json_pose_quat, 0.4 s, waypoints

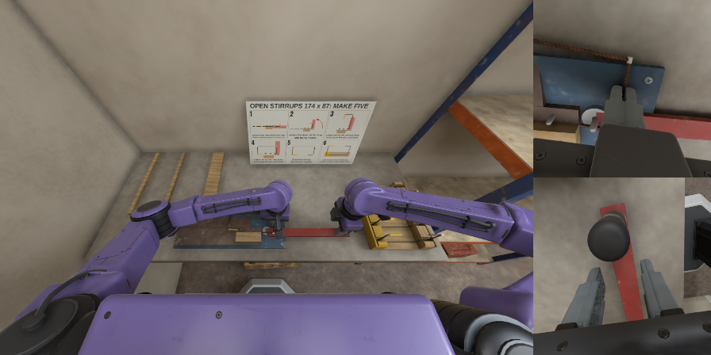R 337 -243 85, 0 0 -100, -100 0 0, 42. L 374 -29 23, 0 0 -100, -8 -100 0, 3. Base. Head 0 55. Camera 122 0 681, 57 0 -82, 0 -100 0
{"right": {"position": [0.337, -0.243, 0.085], "rotation": [0.001, 0.706, -0.708, -0.001], "gripper": 0.042}, "left": {"position": [0.374, -0.029, 0.023], "rotation": [0.001, -0.999, 0.040, 0.000], "gripper": 0.003}, "base": [0.000, 0.000, 0.000], "head": [-0.001, 0.959]}

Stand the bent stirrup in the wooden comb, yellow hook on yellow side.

{"right": {"position": [0.347, -0.233, 0.085], "rotation": [-0.017, 0.706, -0.708, 0.016]}, "left": {"position": [0.374, -0.028, 0.027], "rotation": [0.000, -0.999, 0.038, 0.026], "gripper": 0.000}, "head": [-0.001, 0.958]}
